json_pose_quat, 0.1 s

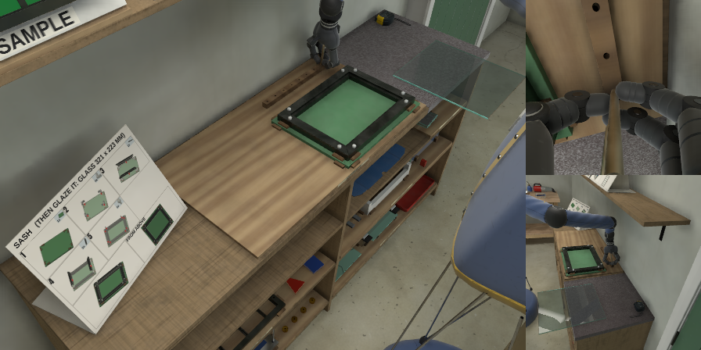R 843 -636 42, 11 -15 -98, 90 -40 17, 0, tips 0 -12 158, 15 12 161, -15 -1 156. Base. Camera 164 824 1124, 37 -58 -73, -84 -54 0
{"arm": {"position": [0.843, -0.636, 0.042], "rotation": [0.096, 0.838, 0.537, 0.006], "gripper": 0.000, "thumb": [0.000, -0.012, 0.158], "index": [0.015, 0.012, 0.161], "middle": [-0.015, -0.001, 0.156]}, "base": [0.000, 0.000, 0.000]}

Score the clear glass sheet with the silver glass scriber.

{"arm": {"position": [0.843, -0.637, 0.049], "rotation": [0.098, 0.838, 0.537, 0.007], "thumb": [0.000, 0.007, 0.146], "index": [0.015, -0.008, 0.149], "middle": [-0.015, -0.009, 0.151]}}
